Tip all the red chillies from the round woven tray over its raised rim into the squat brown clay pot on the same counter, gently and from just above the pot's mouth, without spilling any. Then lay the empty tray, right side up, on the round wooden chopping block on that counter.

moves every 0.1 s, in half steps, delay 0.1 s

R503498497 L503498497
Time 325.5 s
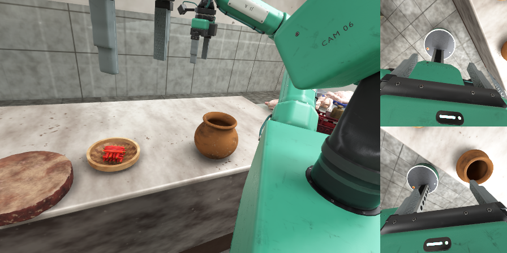C529 R510533433501600499537501593110e598507429 L482516321500600500538500593110e459486234

hold
R503500501500502500500
R505502507499504503500 L500500496
R507506512496506506500e510510502
R511510519494508507500e516512502
R515514524492510508500e518518505
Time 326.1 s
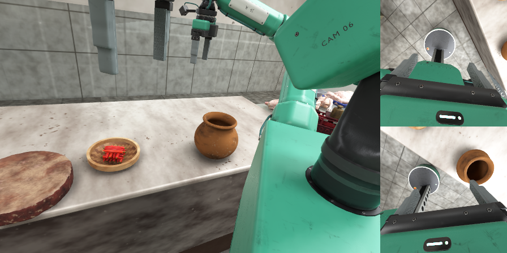C529 R511534435499600497539503592110e600509429 L482516321500600500537500593110e459486234

R516518528491512508500e520522506 L503498497
R514524533489514509500e523528507
R515530539490514511500e524532509
R516536541488516512500e526538510
R516542541486518513500e526544510
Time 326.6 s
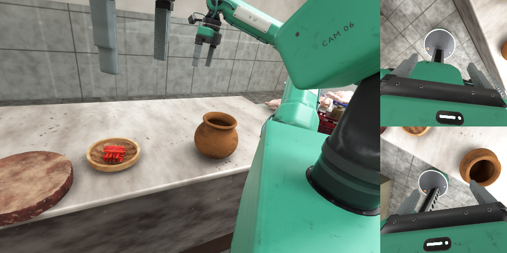C529 R515541445489599488549515586110e607516431 L482516321500600500537500593110e459486234

R514550542484518514500e525550513
R510556544482518514500e522554515
R503564542482518514500e515554515
R497570538481516512500
R491576534481516512500
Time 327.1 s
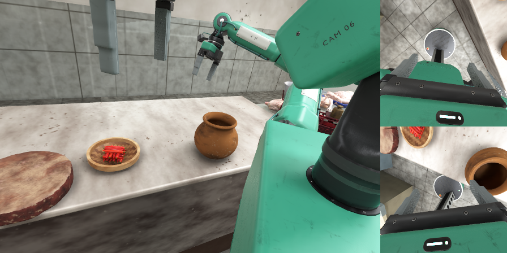C529 R517556457473593475559536572110e614531435 L483516321500600500537500593110e459486234

R482580530481516512500e500566520
R473584523481514511500e491574524
R463586516481512511500e484568522
R456588508482510510500e475566524
R449586503484508507500e468560523
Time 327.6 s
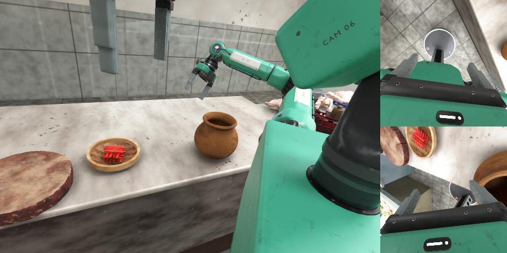C529 R510579465459583463563555554110e613548440 L483516322500600500537500593110e459486234

R439582496485508506500e458552525
R436582489488506503500
R432572484490504502500
R429570478492504501500e445540520
R429562477494502501500e443524519 Le497496503
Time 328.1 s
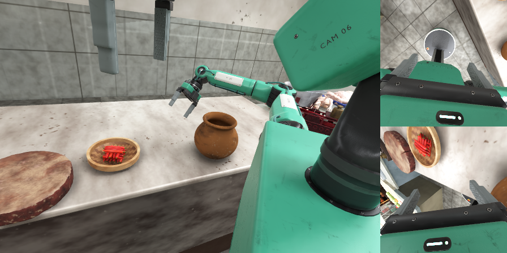C529 R493603464453575454563565542110e602563446 L482516321500600500537500593110e459487234

R430556476e440514517
R421552474e429508518 Le498502505
R423548475503500497500e430502515
R439538481505502496500e439496511 Le497502503
R449532483507502497500e447490508 Le498504505
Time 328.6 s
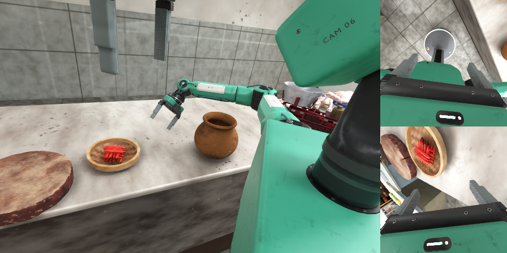C529 R473618458454575452564565540110e586567450 L482516321500600500537500593110e458486234

R455522487507500497500e447486508
R459516492509500496500e449482507
R463514494510500498500e455480502 Le497502503
R468510497510500498500e461480500
R474506500510502498500e462476499
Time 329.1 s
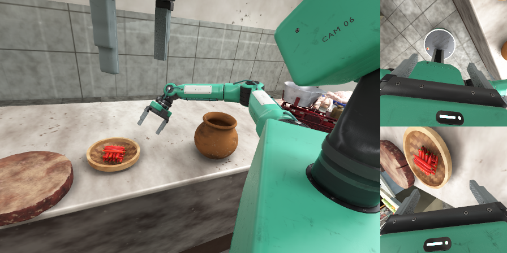C529 R461625455456580458566560545110e573562451 L483516321500600500537500593110e458486234

R479504503510502498500e467476499
R485500505510500498500e473482499
R487498506508500499500e478486499
R491498504506502499500e484488498
R494498501506502499500e482488499
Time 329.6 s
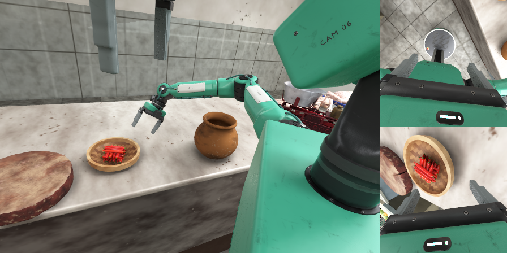C529 R455627457458584465568555549110e565557451 L483516321500600500537500593110e458486234

R496496500
hold
hold
hold
hold
hold
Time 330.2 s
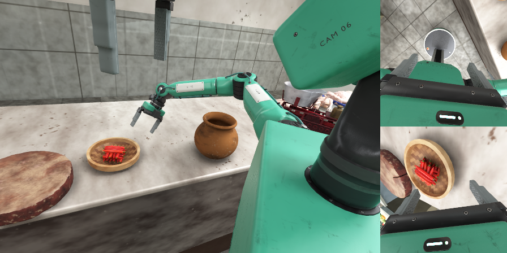C529 R453627458458585468568553550110e564555451 L482516321500600500537500593110e458487234

R502496495
R504494494
hold
hold
hold
R500514496500500500460
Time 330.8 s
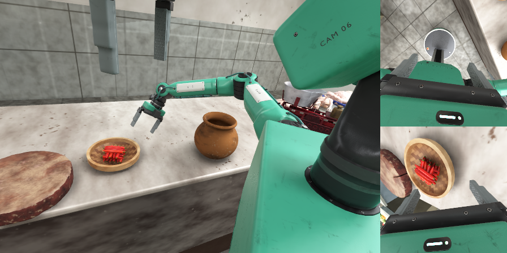C529 R454626457457585468568553550110e565555451 L483516321500600500537500593110e458487234

R499530494500500500460
R499534494500500500460
R499532494500500500460
R499534492500500500471
R496534491
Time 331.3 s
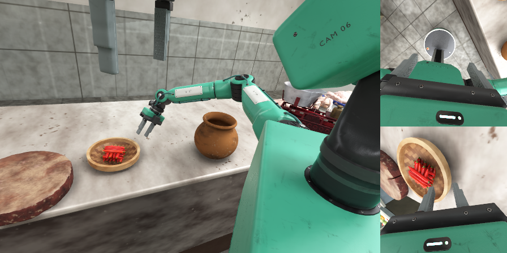C529 R453635456458585468568553550031e563557451 L482516321500600500537500593110e458487234

R493534490
R491532489e480522500
R491530489
R490530487
R485528487
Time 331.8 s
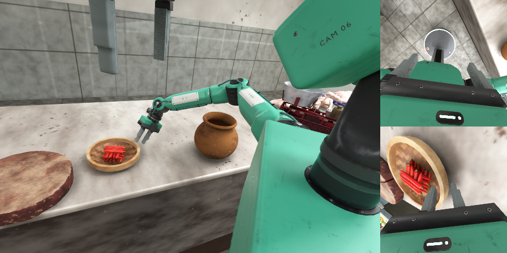C529 R451645454458585468568553550031e559562451 L482516321500600500537500593110e458486234

R485528487
R488526488
R491522489
R494510492
hold
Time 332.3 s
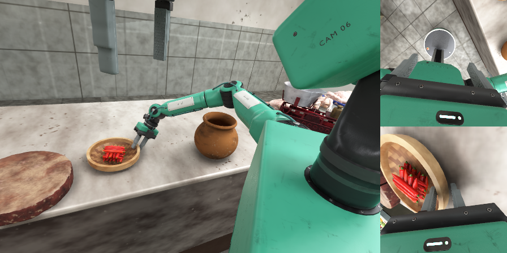C529 R447652451458585467568553550031e554565450 L482516321500600500537500593110e458486234

hold
R501496497502500499469
hold
hold
hold
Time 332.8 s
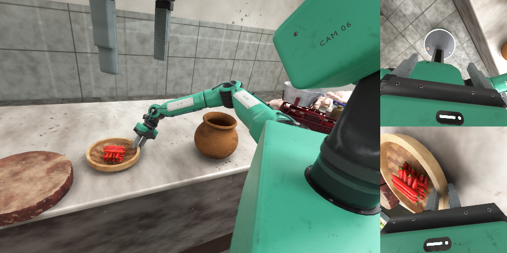C529 R447653451458585468569552550020e553565450 L482516321500600500537500593110e458486234

hold
hold
R503486497
R503472497
R507454495
R515440495497502503500
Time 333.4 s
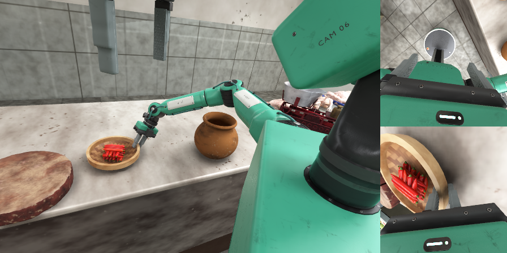C529 R447649451459586469569552551020e554564450 L482516322500600500537500593110e458486234

R530428493497504503500e543470503
R542422492499506503500e556472504
R555422491499508503500e571480502
R565426489498508501500e582492499
R571430488498508501500e587502495
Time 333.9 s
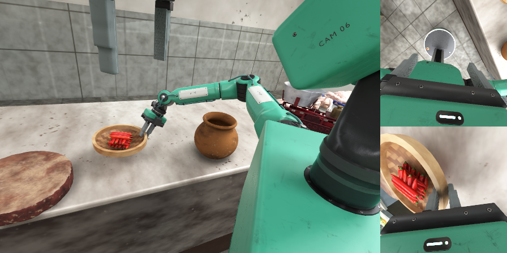C529 R458630450456585471571552547020e569557451 L482516321500600500537500593110e458487234

R577436491499508503500
R580442489499510503500
R584446487498510501500
R587450488498510501500
R587454488498510501500
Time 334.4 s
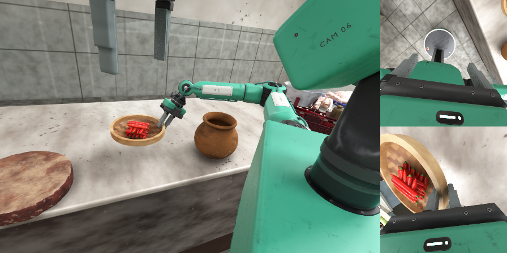C529 R480615448454585475575552540020e595561448 L483516321500600500537500593110e458487234

R588458488498510501500
R590460487498508501500
R591462489499508503500e575550456
R593466488499510503500e571552452
R593468488498510501500e567548449
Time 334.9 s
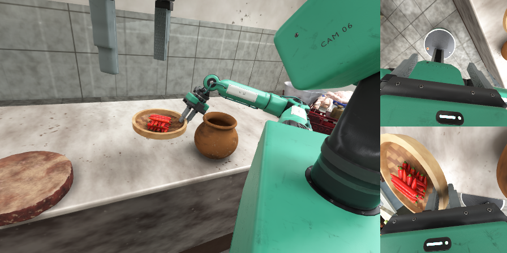C529 R504604446452585480578552533020e618573438 L482516321500600500537500593110e458487234

R596472489498508501500e561548445
R596474489498508501500e558542444
R596476489498508501500e557540440
R597478488500508500500e552540438
R597480488501508502500e547540433
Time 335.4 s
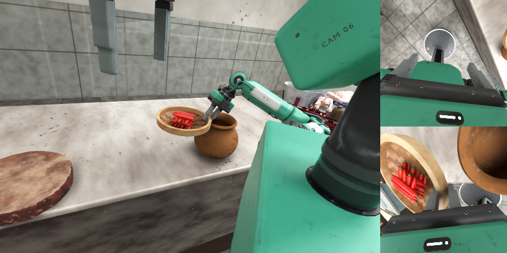C529 R530598444451585483581552526020e636586422 L482516321500600500537500593110e458487234

R598486490499508503500e543534433
R598488490498506501500e539528435
R599490492498506501500
R599492492e548498425
R597496492501504502500e547492423
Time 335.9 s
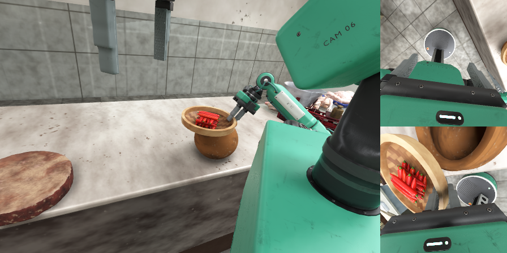C529 R557595442450585487583552521020e648595404 L482516321500600500537500593110e458487234

R593498494e535504430
R580500493498502501500e524512444
R566502495498502501500e514512457
R551504497
R538502497
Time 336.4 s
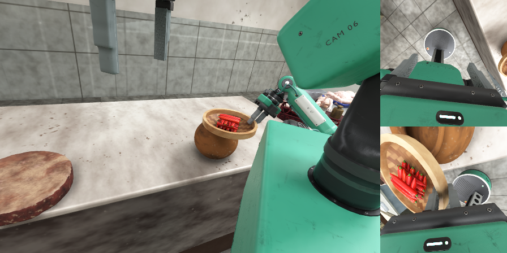C529 R578596441450585488583552519020e656596386 L483516321500600500537500593110e458487235

R521498497
hold
hold
hold
R499492494496502502500e504490500
R499488492489504500500e510472502
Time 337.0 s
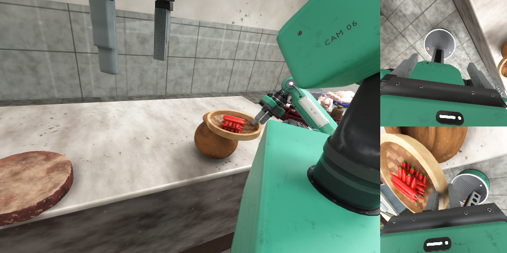C529 R582597442450586488583552519020e658596383 L482516322500600500537500593110e458487235

R497484488483504501500e511454506
R494480487478504499500
R493478488475506498500
R492478491472508497500e504450520
R493480490471508498500e505434517
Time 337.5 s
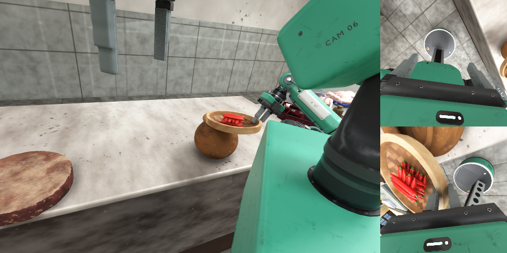C529 R580593439452584475586551507020e660586386 L483516321500600500537500593110e458487235

R493482490471508498500
R492482492471508499500
R493482494471506499500
R492482497471506499500
R492482497471508499500e494462520
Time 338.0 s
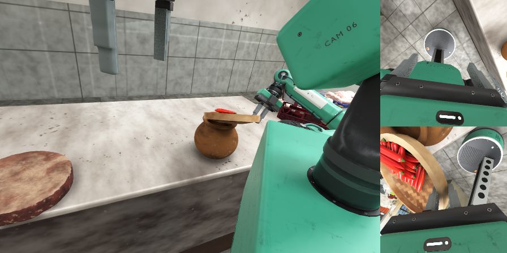C529 R578589438453576456587546486020e659574392 L482516321500600500537500593110e458487235

R493480499471508499500e497448514
R494480501472508501500e493462518
R493480503470506502500
R492480506470506502500
R492482508472508501500
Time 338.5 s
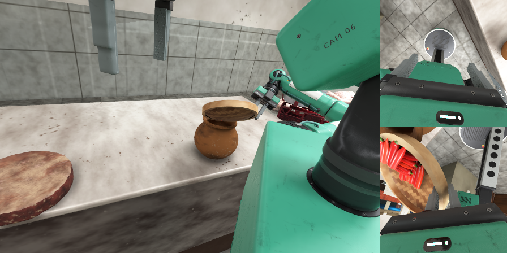C529 R576584439450562439587538468020e657564397 L482516321500600500537500593110e458487235

R494482507475508502500
R496482506475506502500
R496482506475506502500
R495484509477506501500
R496486511477506503500
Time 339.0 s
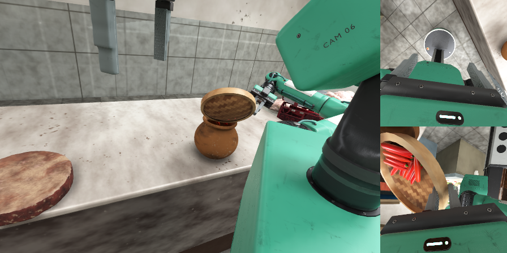C529 R574580442446545429584527453020e655562402 L482516321500600500537500593110e458487234

R498488510477506503500
R498488510477506503500
R498488510476506504500
R498490510476506504500
R499492512477506503500
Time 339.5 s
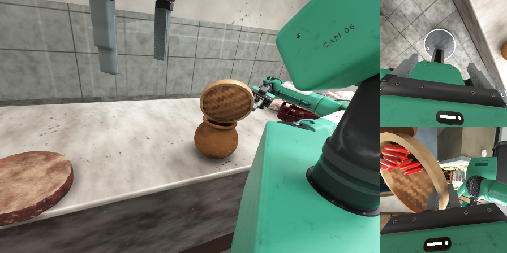C529 R573577446441527424581516443020e652561406 L482516321500600500537500593110e458487235

R499492513477504503500
R500492515477506503500
R500494515478506505500
R501496513478506505500
R501496513476506504500
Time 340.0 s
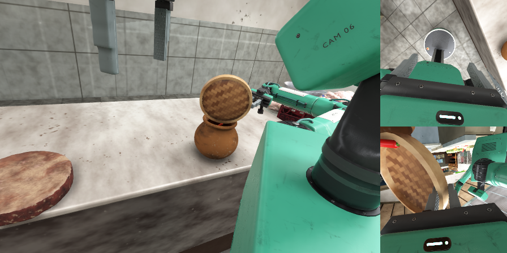C529 R572576450436508423577505437020e650562410 L482516321500600500537500593110e458487234

R502498514476506504500
R503500516476506506500e493518510 Le500498504
R503500516476506506500e494522507
R502500514478504505500
R502500510484504503500
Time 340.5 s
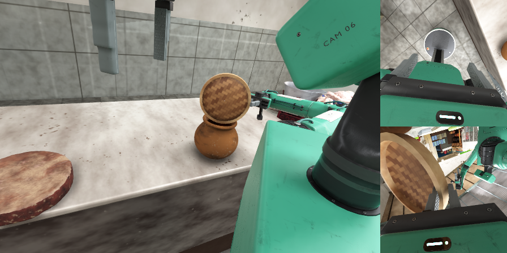C529 R572576456432488428573492432020e648565412 L482516321500600500537500593110e458487234

R502500505488504503500
R503498501
hold
hold
R503498497
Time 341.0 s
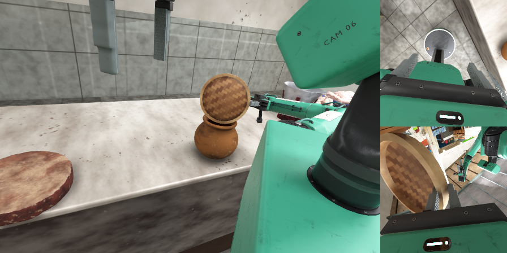C529 R573577458431480431572487432020e648565412 L482516321500600500537500593110e458487234

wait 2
R495478493
R484458489505498502500
R458456479516496502500
R432464469523494503500
R415480461526494504500
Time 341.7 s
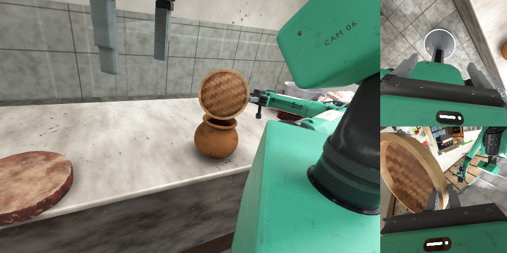C529 R568570456432484429573491432020e648564413 L483516321500600500537500593110e458487234

R407494458528494503500
R404504459529494502500
R404512459529494502500
R404516459528494503500
R404518459528494503500
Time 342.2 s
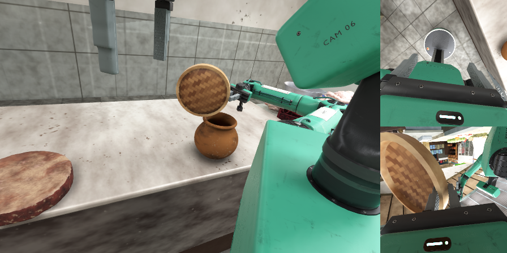C529 R542570445437502422577510437020e642564420 L482516322500600500537500593110e458487234

R402522460529494502500
R403524462529494502500
R403524464529494502500
R403526464528494503500
R403528464528494503500
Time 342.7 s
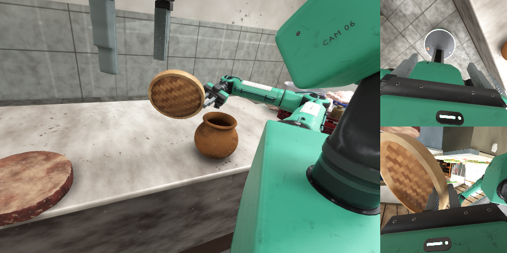C529 R515576435442522422581528448020e629563431 L482516321500600500537500593110e458487234

R403528464529494502500
R403528464529494502500
R404530465528494503500
R404530465528494503500
R402532466529494502500
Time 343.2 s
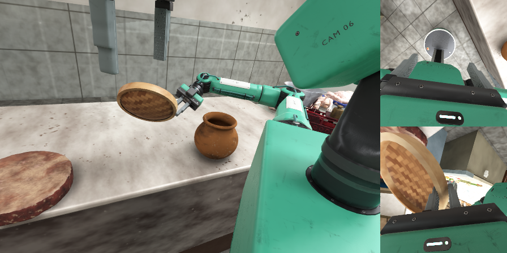C529 R489585425447541426583541463020e609563443 L482516321500600500537500593110e458487234

R403532468529494502500
R403530468528494505500
R403530468528494505500e400494520 Le499502503
R405532467528494503500
R405532467529494502500
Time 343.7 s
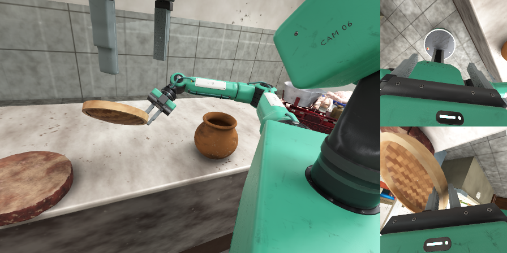C529 R462594416450558436584551481020e583563450 L482516322500600500537500593110e458487234

R404536465529494502500
R403534468528494503500
R404534470528494503500e386488489
R404536470529496502500
R406534469529496502500
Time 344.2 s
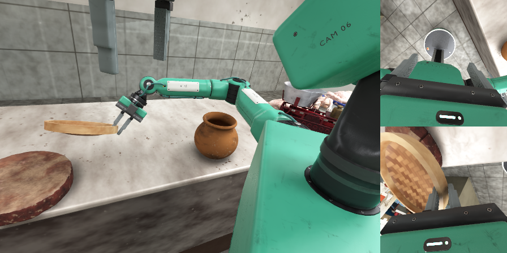C529 R435604408453572450583555501020e554561450 L482516321500600500537500593110e458486234

R407536467528494503500
R408540468528494503500
R407542471529494502500
R408544470529494502500
R412546469526496504500e396504443
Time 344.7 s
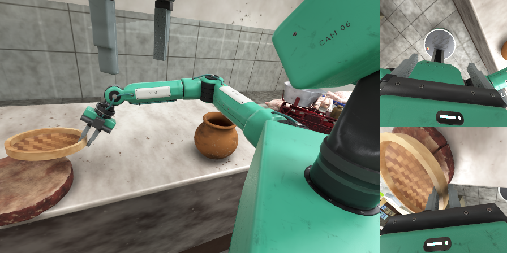C529 R409615400454583468582554521020e525559441 L482516321500600500537500593110e458486235

R417552469521496504500e406506439
R429554472514498503500e418522442
R444554476
R465546485503500501500
R483538492
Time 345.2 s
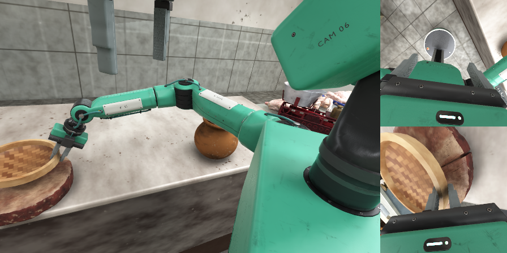C529 R388630392454586479580551532020e503563427 L482516321500600500537500593110e459486235

R497520497
hold
hold
R502498499
hold
